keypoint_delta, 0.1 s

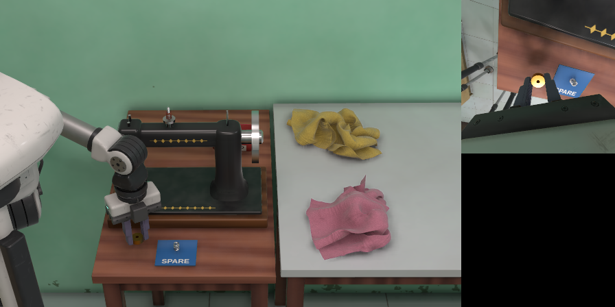R -229 1166 1243, 0 100 -1, 89 1 46, 26. Camera 1212, -1 60 80, 100 2 0

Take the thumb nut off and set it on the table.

R500524500508500505491500495
